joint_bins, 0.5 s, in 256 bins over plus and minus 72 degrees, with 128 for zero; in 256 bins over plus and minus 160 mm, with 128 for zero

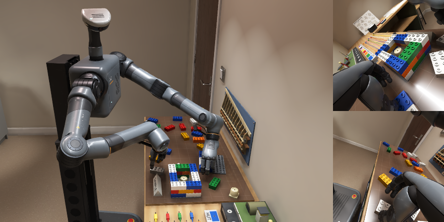R joints 1 67 -28 133 85 -62 -32, 338 -160 64, -20 3 -98, 20 98 -1, 42, tips 17 17 124, 26 76 124, 6 76 125, -13 40 67. L joints 67 -1 -56 41 86 -62 -58, 582 -164 52, 1 2 -100, 14 99 2, 43, tips 17 -16 123, 26 -76 125, 6 -76 125, -13 -40 67. Torso joints 741. Base. Camera 477 -1283 825, -7 91 -40, 100 8 2

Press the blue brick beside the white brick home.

125 128 126 129 124 131 127 112 128 128 128 128 128 128 128 128 128 128 128 128 119 155 121 178 124 126 154 108 128 128 128 128 128 128 128 128 128 128 128 128 129 128 128 128
